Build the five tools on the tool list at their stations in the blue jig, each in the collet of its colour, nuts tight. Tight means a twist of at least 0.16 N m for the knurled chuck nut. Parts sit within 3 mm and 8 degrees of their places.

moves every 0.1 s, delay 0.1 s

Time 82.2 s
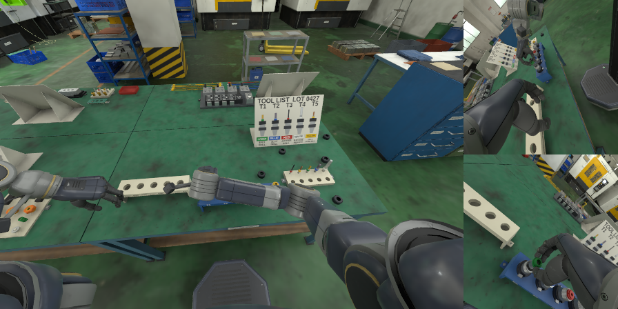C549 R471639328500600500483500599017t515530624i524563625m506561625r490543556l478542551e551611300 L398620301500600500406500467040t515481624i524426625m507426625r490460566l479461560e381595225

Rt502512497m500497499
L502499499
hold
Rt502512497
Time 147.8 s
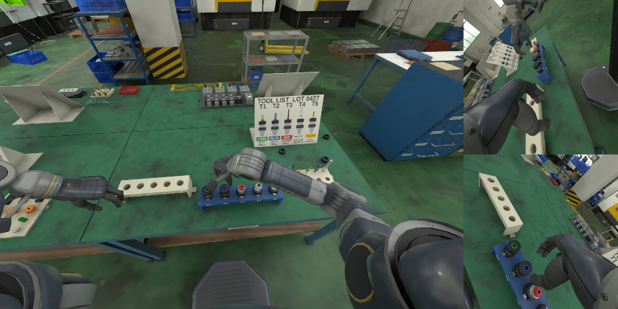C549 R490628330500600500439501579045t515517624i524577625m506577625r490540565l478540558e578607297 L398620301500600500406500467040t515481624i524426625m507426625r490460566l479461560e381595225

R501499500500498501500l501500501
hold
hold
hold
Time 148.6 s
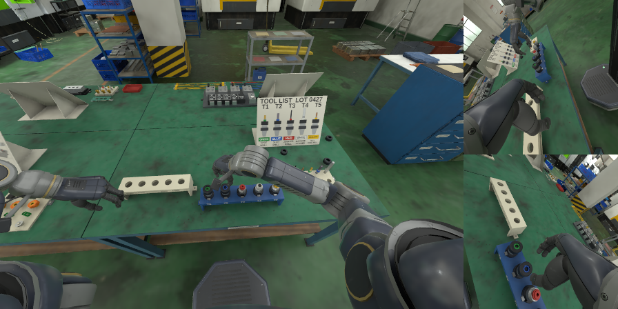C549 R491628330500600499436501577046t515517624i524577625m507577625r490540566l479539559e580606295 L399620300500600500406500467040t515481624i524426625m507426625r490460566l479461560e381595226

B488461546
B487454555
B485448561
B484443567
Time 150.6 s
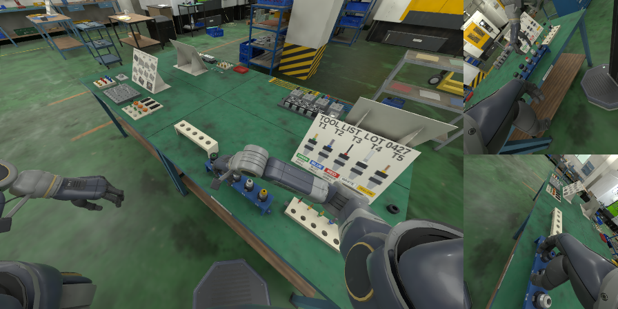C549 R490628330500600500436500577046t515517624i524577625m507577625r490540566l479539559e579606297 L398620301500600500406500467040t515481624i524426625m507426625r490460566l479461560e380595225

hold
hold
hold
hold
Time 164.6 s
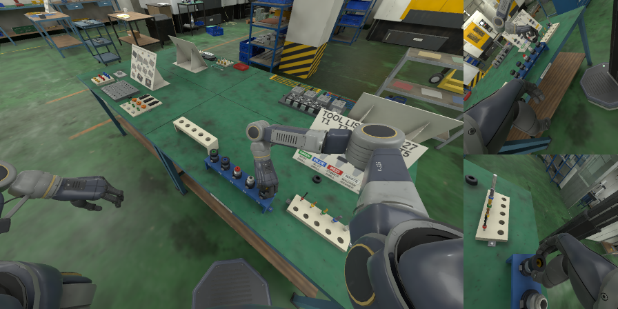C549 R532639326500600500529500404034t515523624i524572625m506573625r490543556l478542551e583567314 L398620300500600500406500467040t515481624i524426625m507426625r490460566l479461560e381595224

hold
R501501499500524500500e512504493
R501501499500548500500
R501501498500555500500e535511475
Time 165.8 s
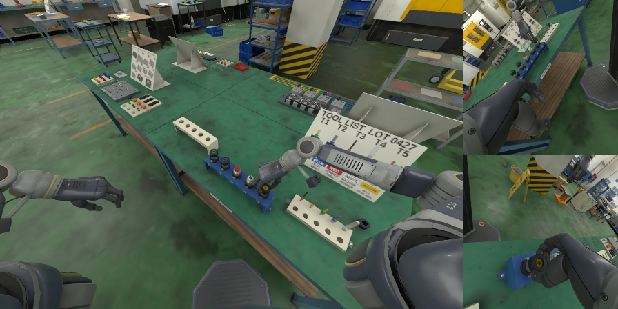C549 R532639326501600500400501495034t515523624i524572625m506573625r490543556l478542551e614571282 L398620301500600500406500467040t515481624i524426625m507426625r490460566l479461560e380595225

R501501500501537500500
R500501499500533501500e505505485
R500501499500532501500e501538476
R500501499500535500500e495553475
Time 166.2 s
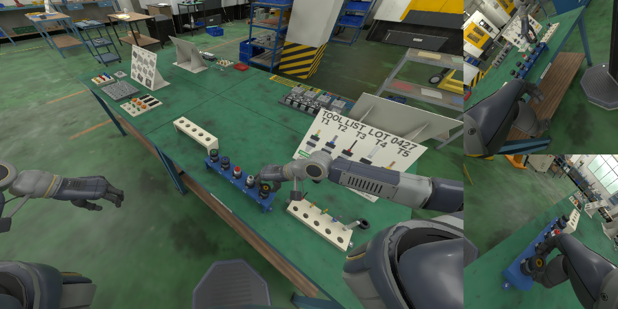C549 R533639326500600500414500552034t515523624i524571625m506572624r490543556l478542551e619568274 L398620301500600500406500467040t515481624i524426625m507426625r490460566l479461560e381595225

R501501499501539499500
R501501500501543499500
R500501500500549500500t503527491i498486496
R501501501500555500500
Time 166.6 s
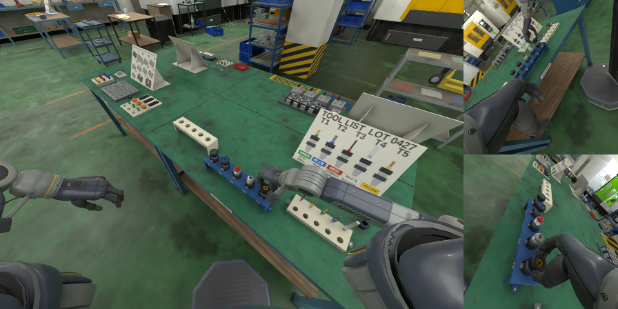C549 R532639326500600500457500590034t515523624i524572625m506573625r490543556l478542551e613592265 L398620301500600500406500467040t515481624i524426625m507426625r490460566l479461560e381595225

R501501501500557499500e444554523
R501500500500548499500t503529491m500488497
R501500500501526499500t503530490m500487496
Rt504530490
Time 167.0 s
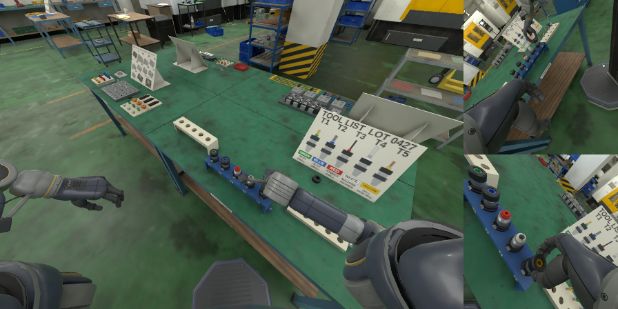C549 R532639326499600500533501594034t514523624i524571625m506572625r490543556l478542551e592614271 L398620301500600500406500467040t515481624i524426625m507426625r490460566l479461560e381595225

Rt505529491i498487497m500488496
hold
R502501499t503517496i498492498m500493498
Rt500503500i500498500m500499500
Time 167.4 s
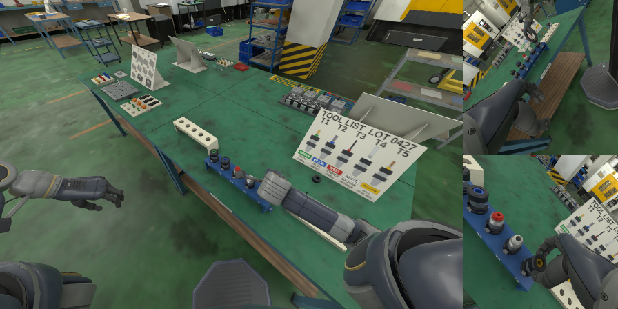C549 R532639326500600500539500592034t515523624i524571625m507572625r490543556l478542551e590615272 L398620301500600500406500467040t515481624i524426625m507426625r490460566l479461560e381595225

R502501500500499500500t499499500i500501500m500501500
R502501499500498500500t499498500i500502500m500502500
R502500499500490500500t499497500i500504500m500504500
R501500500500470500500t499497500i500504500m500504500
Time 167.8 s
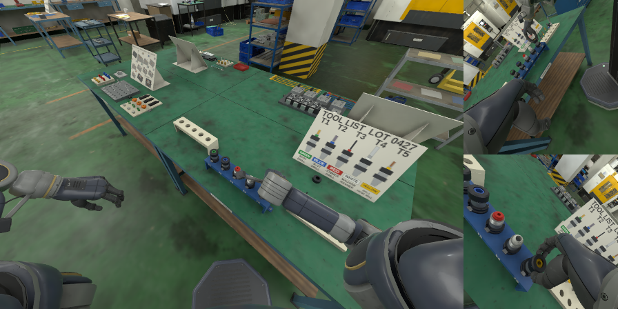C549 R532640326500600500538500593038t514520625i524573625m507574625r490543556l478542551e590615272 L398620301500600500406500467040t515481624i524426625m507426625r490460566l479461560e381595225

R502500499500454500500t499497499i500502500m500502500e551459482
R502500497500447500500m500499500
R501500497499447501500t500498500m500499500r500499502l500499502
R501499498499453501500t501499500r501497503l501498503
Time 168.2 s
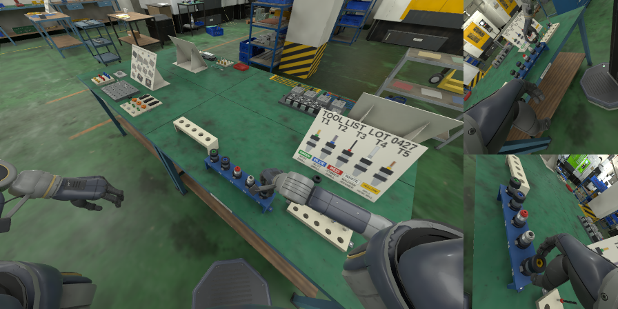C549 R532640326501600500478500597045t514517624i524576625m507577625r490543556l478542551e608599266 L398620301500600500406500467040t515481624i524426625m507426625r490460566l479461560e381595225

R501498500500458502500r500498506l501498505
R500498500500462502500
R501498501501465501500l500500503
R501499500501467501500r500500502l500500502
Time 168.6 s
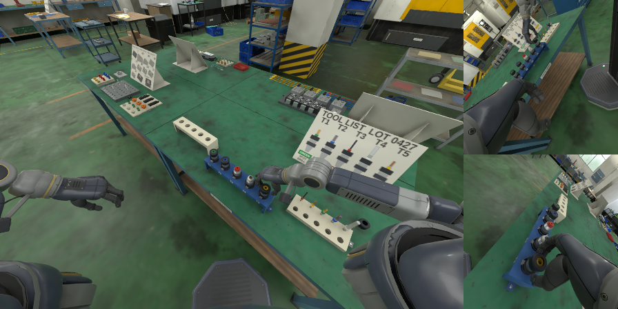C549 R533640326501600499422501563045t514516624i524576625m507576625r490540562l479539556e618574270 L398620301500600500406500467040t515481624i524426625m507426625r490460566l479461560e381595225

R500499500500467501500e494508511
R500499500500460501500e489527513
R500499499500454501500i500501500r500500501
R500499500500449500500r500500501l501500501
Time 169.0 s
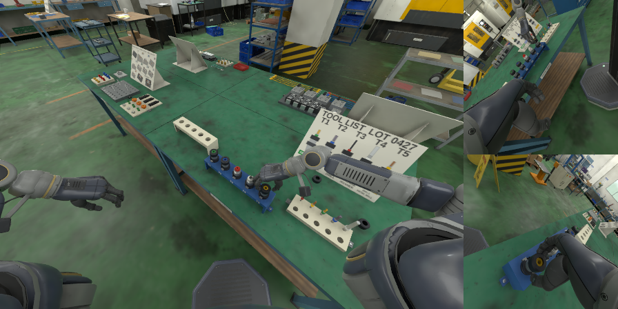C549 R533640326500600500401500513045t514516624i524576625m507576625r490540563l478539558e616574277 L398620301500600500406500467040t515481624i524426625m507426625r490460566l479461560e381595225

R499500500500446500500r500500501e472500546
R499500500500445500500r500500501
R500499500500445500500r500500501l500500501e463493546
R500499499500445499500r500500501e461484544
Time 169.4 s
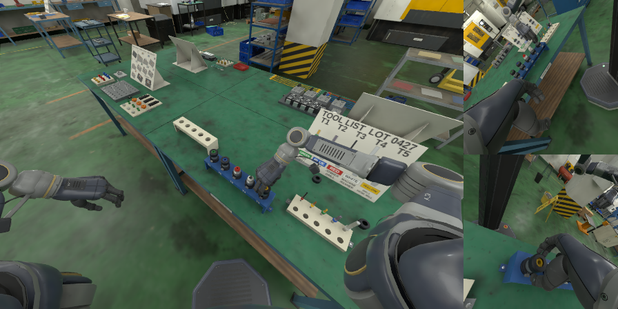C549 R533640326500600500422500437046t514516624i524577625m507576625r490540565l479539558e605576294 L398620301500600500406500467040t515481624i524426625m507426625r490460566l479461560e381595225

R500500499501444499500m500501500r500500501e460481539
R500500499501444500500
R500499499500447500500e464488525
R500499500500464499500
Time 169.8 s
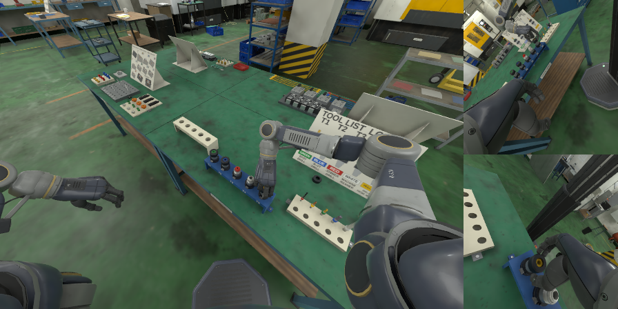C549 R532640326499600500497500400046t514516624i524577625m507577625r490540566l479539559e589570310 L398620300500600500406500467040t515481624i524426625m507426625r490460566l479461560e381595224

R501500500500486499500
hold
hold
hold
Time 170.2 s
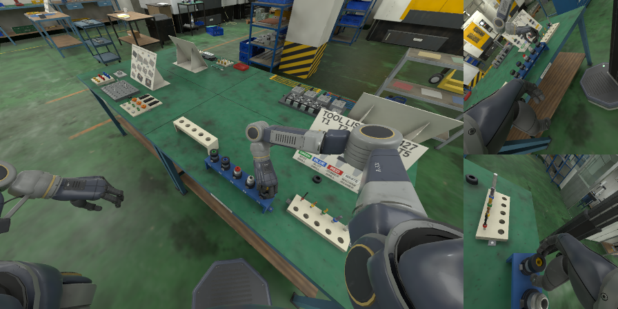C549 R532639327500600499529499404046t514516624i524577625m507577625r490540566l479539559e583567314 L398620300500600500406500467040t515481624i524426625m507426625r490460566l479461560e381595225

hold
Rt501505500i500495500m500496500
hold
Ri500495500m500496500
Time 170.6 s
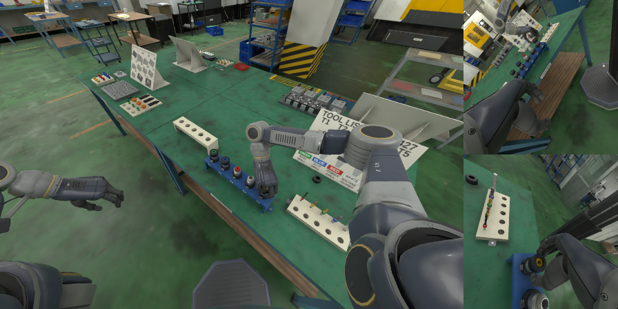C549 R532639327500600499529499404042t515518624i524575625m507576625r490540566l479539559e583567314 L398620300500600500406500467040t515481624i524426625m507426625r490460566l479461560e381595225

Rt500503500i500501500m500499500
Rt500503500i500501500m500501500
Ri500497500m499498500
Rt502520495i499488498m499489497r500500498l500500499
Rt503532489i498481495m499482494r500500497l501500497
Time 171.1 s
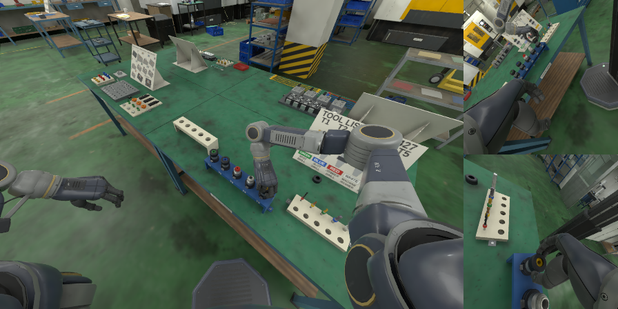C549 R532639327500600499529499404038t515522624i524574626m506574625r490540566l479539559e582567314 L398620300500600500406500467040t515481624i524426625m507426625r490460566l479461560e381595225

R501499499501509500500
R501499499501531500500t503531489i498481495m500483494r500500497e518506489
R502499499500548500500t504533488m500483494r500500497l501500498
R502500499500554501500t504531489l500500498e536510473
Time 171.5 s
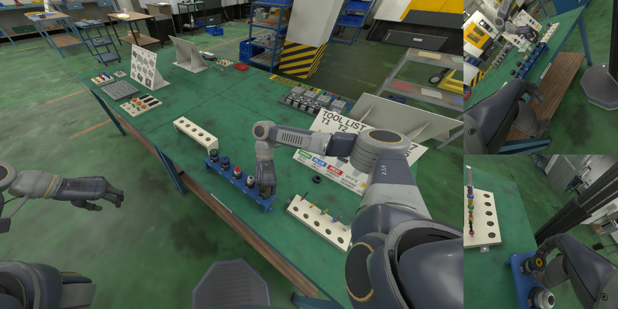C549 R533640326501600500497500400034t514524624i525572625m506572625r490540562l479539556e587569312 L398620300500600500406500467040t515481624i524426625m507426625r490460566l479461560e381595225

R502500498500555501500r500500497l500500498
R502499498500555500500l500500498e539509461
R501500498500555500500t505530490i497483496m499484495r500501497l500501498e536505459
R501500498501555500500t505527491i497485496m499485495l500501498
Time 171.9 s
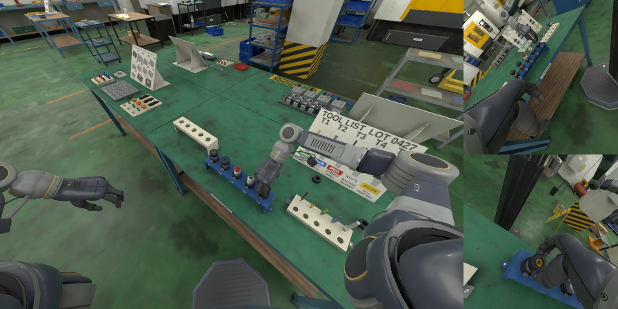C549 R533640326500600500423500436034t514524624i525572625m507572625r490540559l479540554e603573298 L398620300500600500406500467040t515481624i524426625m507426625r490460566l479461560e381595225

R501500498501554500500t504526492m499487496r500501498l500501498e529499456
R501500499500550501500t504524493i498486497r500501499
R501500499500546500500m500488497r500501499l500501499e517486472
R501500499501541500500t503523493
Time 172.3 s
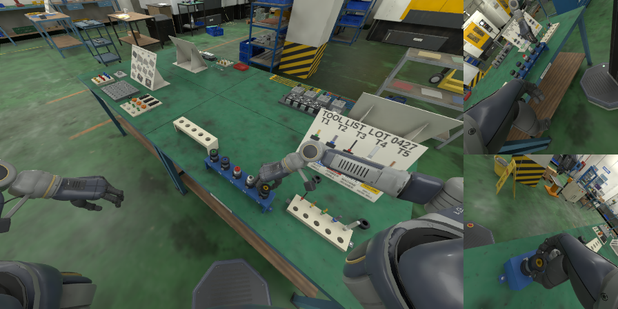C549 R533639327500600499401500511034t515523624i524572625m506572625r490541557l478541552e615573279 L398619301500600500406500467040t515481624i524426625m507426625r490460566l479461560e381595225

R501500498501536500500i498486497r499501499e507492485
R500500497500533500500e503522479
R500501497499535500500e497546475
R500500498500538500500
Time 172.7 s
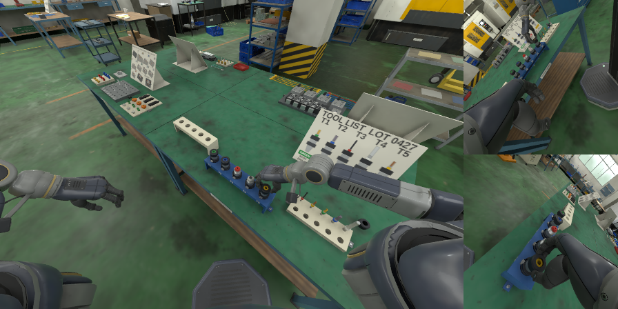C549 R533640326500600500421500561034t515523624i524572625m506572625r490542556l478541551e619572270 L398620301500600500406500467040t515481624i524426625m507426625r490460566l479461560e381595225

R500500498500540499500
R500500499500545499500
R500500500500552499500
R500500500500555500500
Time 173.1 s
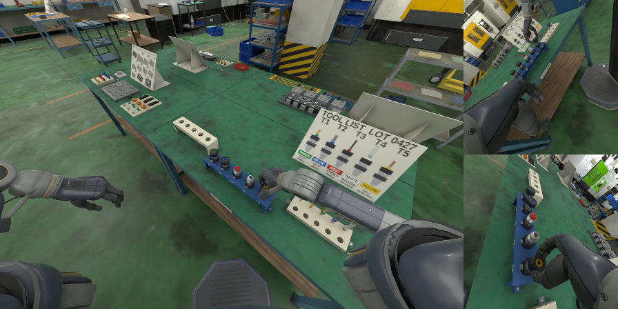C549 R532639326500600500475500597034t515523624i524572626m506571625r490542556l478541551e611596264 L398619301500600500406500467040t515481624i524426625m507426625r490460566l479461560e380595225

R500500500500554500500
R500500498499537499500
R500500497499515498500t503523494i498489497m500490497r500501500
hold
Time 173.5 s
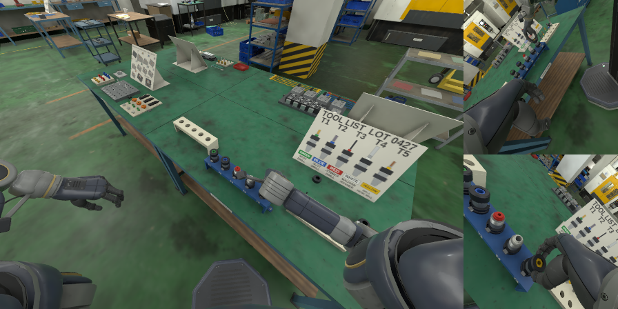C549 R532639326499600500539500592034t515522624i524571625m506571625r490542556l478541551e590616270 L398620301500600500406500467040t515481624i524426625m507426625r490460566l479461560e381595225

hold
hold
R500500499500499500500t502514497i499493499m500494498
R500500499500498500500t500502500i500499500m500499500
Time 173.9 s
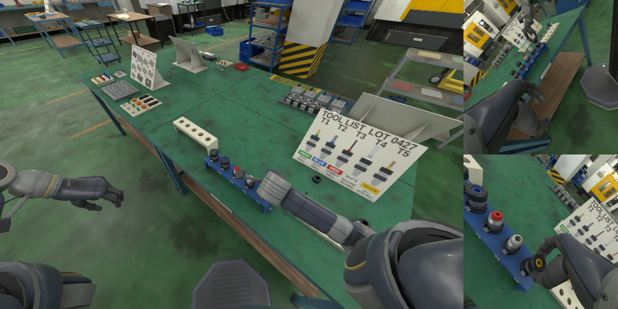C549 R532639326500600500539500592034t515522624i523572625m507571625r490543556l478541551e588617271 L398620301500600500406500467040t515481624i524426625m507426625r490460566l479461560e381595225

Rt500499500i500501500m500501500
R500500499500495500500t500498500i500502500m500502500
R500500499500476500500t500497500i500503500m500504500e528481491
R501500499500457500500t500495500i500504500m500504500r500499501l500499501
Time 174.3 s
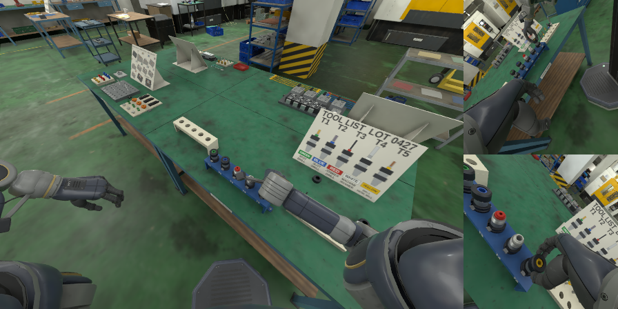C549 R532640326500600500530500595039t515520624i524574626m506574626r490543556l478541551e590616270 L398620301500600500406500467040t515481624i524426625m507426625r490460566l479461560e381595225

R503500498499448500500i500503500r500500503l500499504
R503500497499446501500t500498500r500499504l500499503
R502499498500452501500r500497505l501498505e538439499
R501499499500458501500t500501500r500498506l501500503
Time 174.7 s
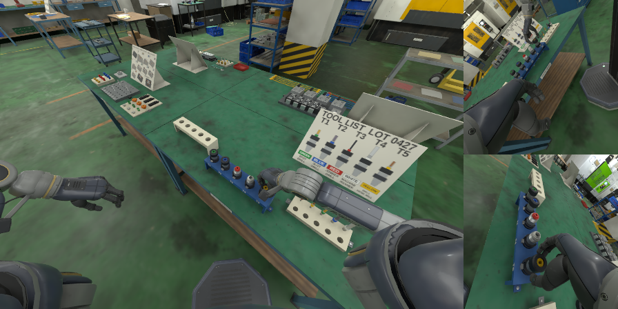C549 R532640326501600500455501589046t515516624i524577626m506577626r490542560l478540554e610597264 L398620301500600500406500467040t515481624i524426625m507426625r490460566l479461560e380595225

R501499500500460501500l500501503
R501499501500463501500r500501503l500500502e508457519
R502499502500466501500r500500502l501499502
R501499501500465501500l501499502
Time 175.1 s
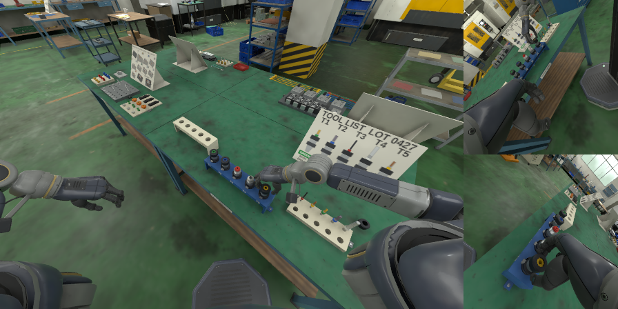C549 R533640326501600500413501549046t515517624i524577626m506577626r490540565l478540558e619573271 L398620301500600500406500467040t515481624i524426625m507426625r490460566l479461560e381595225

R500498500500460501500r500500501e490520514
R500499499500456501500
R500500499500452501500
R500500500500447500500
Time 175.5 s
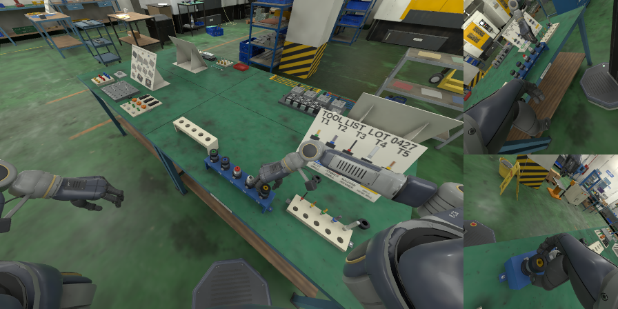C549 R533640326500600500401500488046t515517624i524577626m506577626r490540566l479539560e614577279 L398620301500600500406500467040t515481624i524426625m507426625r490460566l479461560e380595225

R499500500500445500500e469496548
R499500500500445500500
R500499500500445499500e462484545
R500499499500444499500e460480541
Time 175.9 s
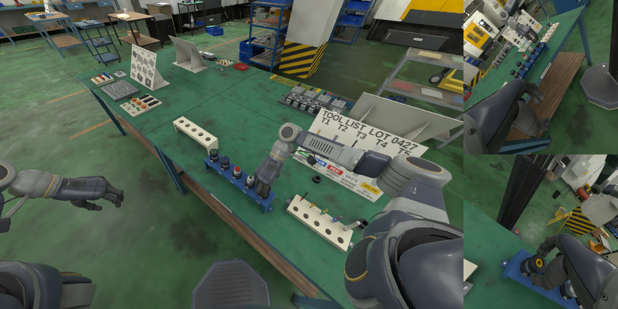C549 R532640326499600500443499418046t515517624i524577626m506577626r490540566l479539560e602576297 L398619300500600500406500467040t515481624i524426625m507426625r490460566l479461560e381595225

R500499499500444500500e461484533
R500500499501445500500
R501500499501460499500e475491516
R501500499500483499500
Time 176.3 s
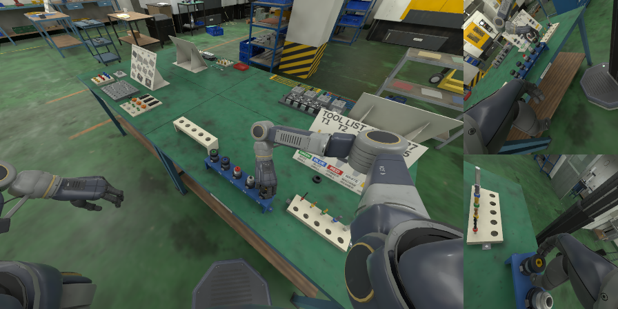C549 R532639326499600500521500402046t515517624i524577626m506577626r490540566l479539560e586570312 L398620300500600500406500467040t515481624i524426625m507426625r490460566l479461560e381595224

hold
hold
hold
hold
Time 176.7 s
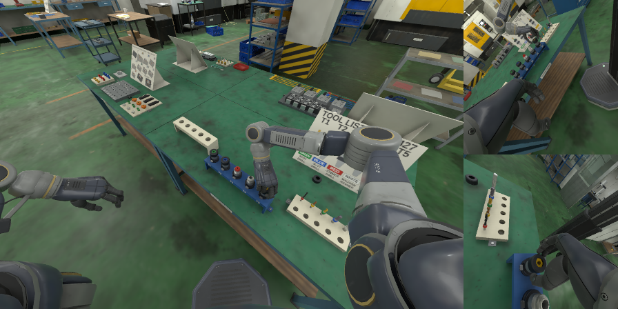C549 R532640326500600500529500404046t515517624i524577626m506577626r490540566l479539560e583568314 L398620300500600500406500467040t515481624i524426625m507426625r490460566l479461560e381595225

Rt500505500i500494500m500494500
hold
Ri500494500m500494500
Rt500504500i500499499m500499499
Rt500509499i499494499m500494498r500500499
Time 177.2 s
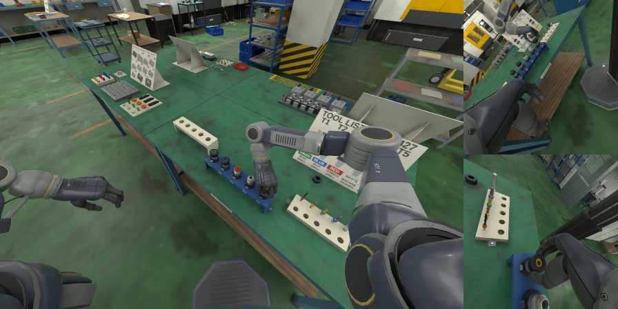C549 R532640326500600500529500404038t515520624i524573626m506573626r490540566l479539560e583568314 L398620300500600500406500467040t515481624i524426625m507426625r490460566l479461560e381595225

Rt502526492i498485496m499486495r500500497l500500498
Rt504540484i498477494m499479492
Rt505541483i498477493m499478491r500500497l501500497
R501499499500505500500t505539484r500500497
R501499499500526500500t504535487i497479494m500480493l501501498e515504491
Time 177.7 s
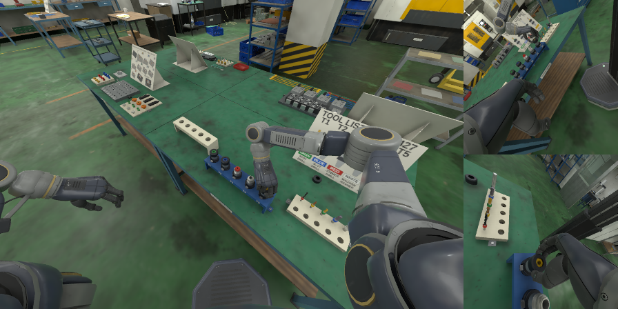C549 R532640326500600500528500404033t515524624i525571625m506571625r490540563l479539557e583568314 L398620300500600500406500467040t515481624i524426625m507426625r490460566l479461560e381595225

R501499499501546500500t503530489i497482495m500483494r500500497l500500498
R502500499501554500500t503525492i497485496m500486495l500500498e535511474
R502500499500555501500t502521494i497487497m500488496r500500497l500500498
R502500499500555501500t502518496i498489498m500490497r500501497l500501498e538509463
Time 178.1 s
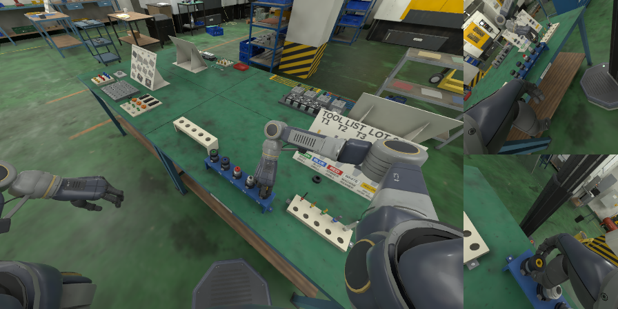C549 R532640326501600500460500408033t515523624i525571625m506571625r490540560l479540554e593572306 L398620300500600500406500467040t515481624i524426625m507426625r490460566l479461560e381595225

R502500499500555500500t502516496i498490498m500491497l500501498
R502500499500555500500t502515496r500501498l500501498e533507455
R502500499501554500500i498491498m500491498r500501498
R502500498501551500500t503520495i498488497m500489497l500501499e523496460
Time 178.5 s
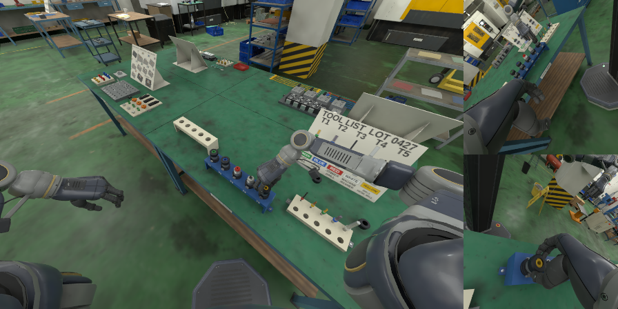C549 R533640326500600499405500470034t515522624i524571626m506571625r490541557l478541552e609576288 L398620300500600500406500467040t515481624i524426625m507426625r490460566l479461560e381595225

R502500498501547500500t504526493i498486497m499487496r500501499
R502500498500543500500t504528492i498485496m499486495r499502499
R501500498500539500500t504527492e507502479
R500500497500536499500t503525492e500529476
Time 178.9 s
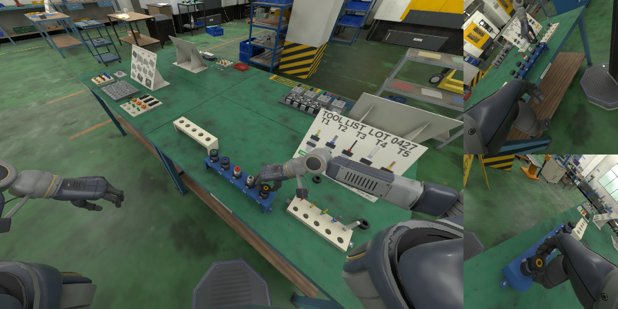C549 R533640326500600499408500539033t515523624i524572626m505571625r490542556l478542551e618573274 L398620301500600500406500467040t515481624i524426625m507426625r490460566l479461560e381595225

R500500497500537499500t503524493m500487496e494543475
R500500498501540499500
R500500498501542499500t504523494i498486497
R500500498500547499500t504522494i498487497m501488496
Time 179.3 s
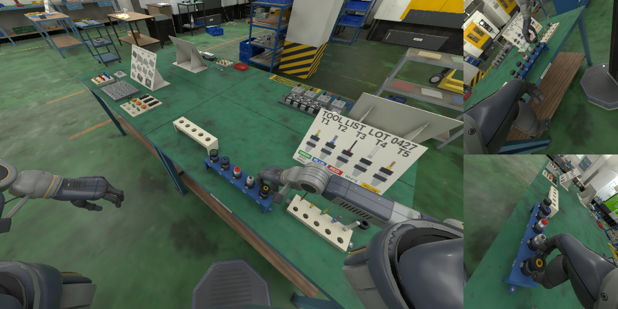C549 R532640326500600500445500584034t515523624i524571625m505571625r489543556l478542551e615588263 L398620301500600500406500467040t515481624i524426625m507426625r490460566l479461560e381595225

R500500499500553499500
R500500499500555499500t503521494i498487497m500489496
R499499499500552499500t502521495i498488497m500489497e441543523
R499500498500532498500t502521495m500490497
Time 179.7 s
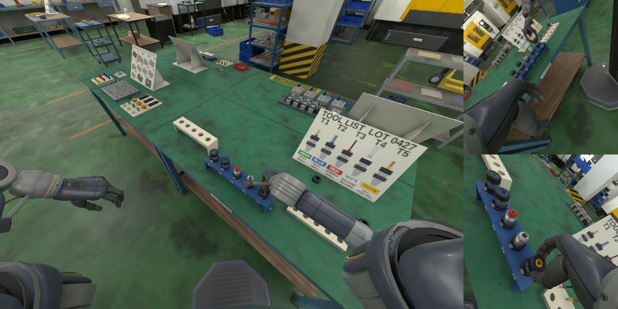C549 R532640327499600500521500598034t515522624i524571626m506571625r489543556l478542551e596613264 L398620301500600500406500467040t515481624i524426625m507426625r490460566l479461560e381595225

R500500498500511498500
Rt504520495
hold
hold
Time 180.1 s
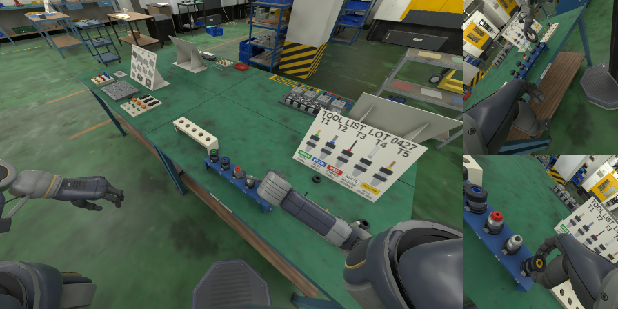C549 R532640326500600500540500592034t514522624i524571625m506571625r489543556l478542551e587619268 L398620301500600500406500467040t515481624i524426625m507426625r490460566l479461560e381595225

Rt504522494
Rt502511498i499494499m500495499
R500500498500499500500t499500500i500499500m500499500
R500500498500498500500t500498500i500501500m500501500
R500500498500498500500t500497500i500502500m500503500
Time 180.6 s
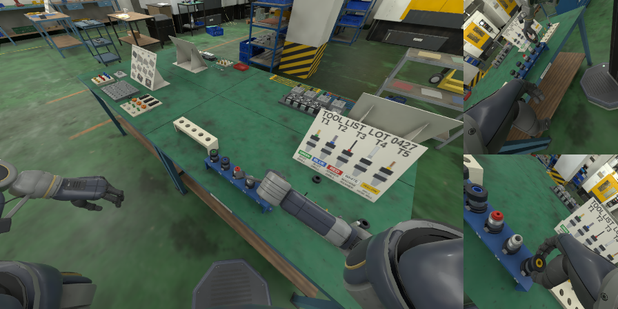C549 R532640326500600500539500592035t515522624i524572626m506572626r489543556l478542551e587619268 L398620301500600500406500467040t515481624i524426625m507426625r490460566l479461560e381595225

R500500499500486500500t500496500i500503500m500504500
R501499499500466500500t500496500i500504500m500504500r500499502l500499501
R502499499500452500500m500503499r501497503l500500503
R503500498499446501500t500499500r500499505l500499504
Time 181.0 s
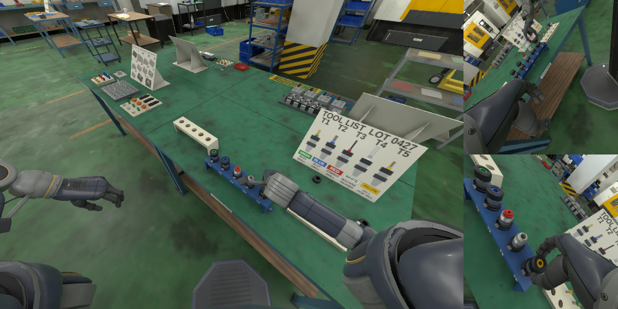C549 R532640326501600500514500599043t515518624i524575626m506576626r490543556l478542551e596614265 L398620301500600500406500467040t515481624i524426625m507426625r490460566l479461560e381595225

R503500498499448501500m500500499r500499504l501497504e547440496
R502499500500454501500r500501505l501498505
R501499501500458501500m500499500r500499505
R501498501500461502500r500499504
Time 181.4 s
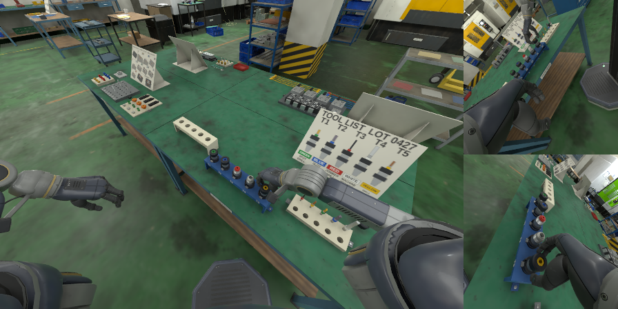C549 R532640326501600499440502580046t515516624i524577626m506577625r490541562l478539556e614589264 L398620301500600500406500467040t515481624i524426625m507426625r490460566l479461560e380595225

R501498501501463502500r500500502l501500502
R501499501501463501500r500500501e497489518
R500499501500460501500e490514517
R500499500500456501500
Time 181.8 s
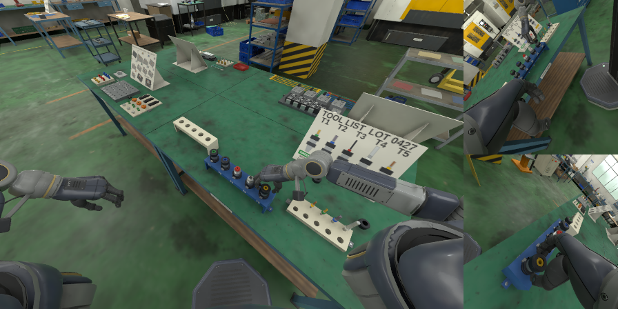C549 R533640326501600500406501534046t515516624i524577626m506577625r490541566l479539560e618575272 L398620301500600500406500467040t515481624i524426625m507426625r490460566l479461560e381595225

R500499500500452501500
R500499500500448500500
R499500499500445500500
R499500500500445500500e466490548
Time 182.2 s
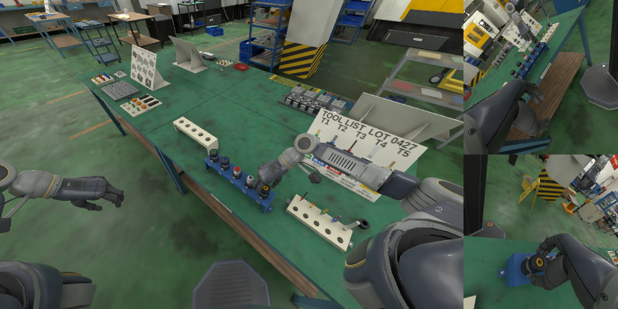C549 R533640326500600500407500462046t515516624i524577626m506577625r490540566l479539560e609580286 L398620301500600500406500467040t515481624i524426625m507426625r490460566l479461560e380595225

R500500500500445499500e463482547
R500499499501445499500e462479542
R500499499501445500500
R500500499500445500500e463486528
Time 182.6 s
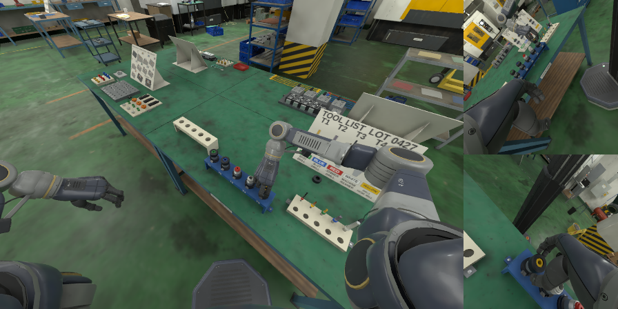C549 R532640326500600500467500405046t515516624i524577626m506577625r490540566l479539560e594574305 L398620300500600500406500467040t515481624i524426625m507426625r490460566l479461560e381595224

R500500499500455499500
R501499500500478499500
R501500499500495500500
hold
